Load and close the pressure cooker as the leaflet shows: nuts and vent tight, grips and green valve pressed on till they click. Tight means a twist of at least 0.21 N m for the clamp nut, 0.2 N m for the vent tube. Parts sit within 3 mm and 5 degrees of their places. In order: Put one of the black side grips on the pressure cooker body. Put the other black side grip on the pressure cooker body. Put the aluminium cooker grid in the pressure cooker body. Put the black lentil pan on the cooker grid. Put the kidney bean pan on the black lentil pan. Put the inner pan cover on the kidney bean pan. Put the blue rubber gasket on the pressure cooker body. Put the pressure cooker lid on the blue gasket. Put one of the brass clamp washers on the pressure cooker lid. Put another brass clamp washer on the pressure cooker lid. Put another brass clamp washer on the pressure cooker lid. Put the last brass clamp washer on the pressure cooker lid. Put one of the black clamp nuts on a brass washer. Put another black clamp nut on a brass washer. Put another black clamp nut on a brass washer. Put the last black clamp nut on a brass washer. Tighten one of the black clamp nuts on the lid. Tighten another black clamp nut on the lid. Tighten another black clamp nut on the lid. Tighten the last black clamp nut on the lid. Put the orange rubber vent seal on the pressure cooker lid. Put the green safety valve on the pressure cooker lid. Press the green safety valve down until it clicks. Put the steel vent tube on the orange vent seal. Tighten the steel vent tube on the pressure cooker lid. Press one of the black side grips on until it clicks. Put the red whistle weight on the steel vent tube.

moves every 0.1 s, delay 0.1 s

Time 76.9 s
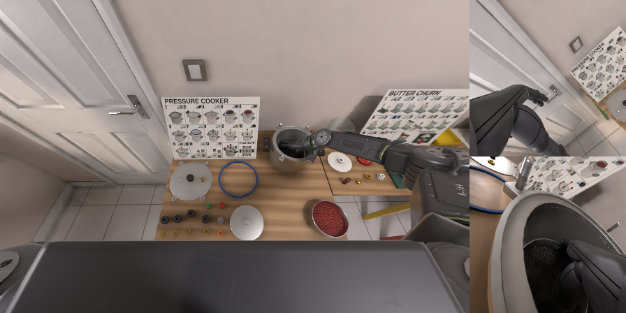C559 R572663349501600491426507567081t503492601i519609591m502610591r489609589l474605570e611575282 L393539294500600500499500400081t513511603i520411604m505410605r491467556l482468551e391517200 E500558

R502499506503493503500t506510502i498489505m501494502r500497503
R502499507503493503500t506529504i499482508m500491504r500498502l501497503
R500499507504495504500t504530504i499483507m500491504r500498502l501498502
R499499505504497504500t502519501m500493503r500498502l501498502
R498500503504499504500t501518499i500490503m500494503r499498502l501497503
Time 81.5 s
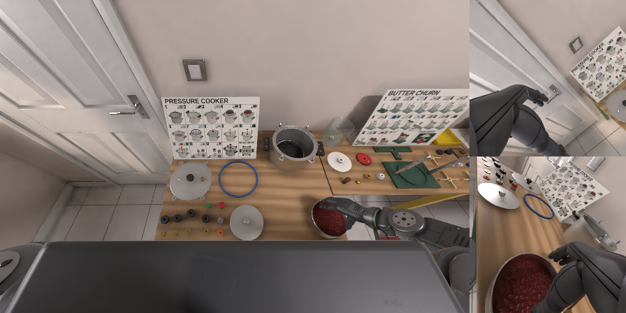C559 R596655277496600497436500577081t513486602i518590604m503593603r490593601l477589585e631553220 L393539294500600500499500400081t513511603i520411604m505410605r491467556l482468550e390517201 E500558

hold
Rl499502499
hold
R499504500
R499511501l500502498
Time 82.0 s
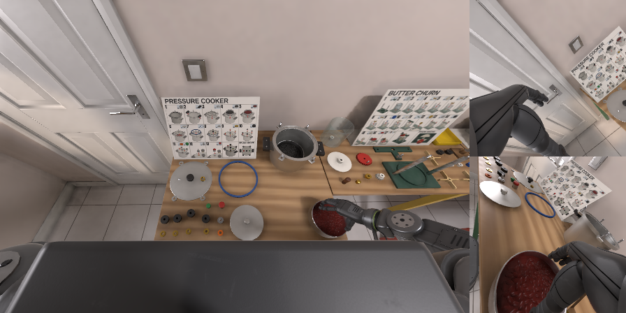C559 R596656277496600497436500577081t513486602i518590604m503593603r490593601l476590584e631554220 L393539294500600500499500400081t513511603i520411604m505410605r491467556l482468551e391517201 E500558

R498516501
R499517501l500501499
R500513500e503500523 Le500500500
R501508500499500500500
Rl499502499
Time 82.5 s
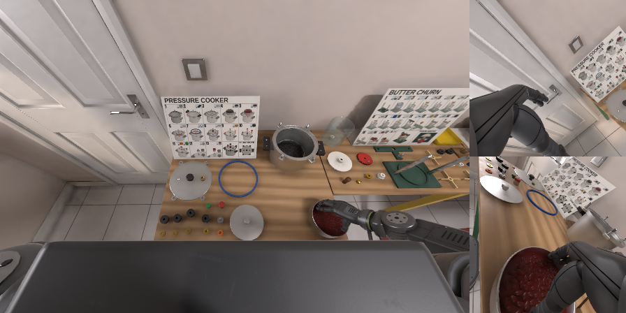C559 R596661277496600497436500577081t513486602i518590604m503593603r490593601l477589585e632556224 L393538294500600500499500400081t513511603i520411604m505410605r491467556l482468550e391517201 E500558

hold
R500500500
Rl500502499
hold
hold
R500501499501494500500
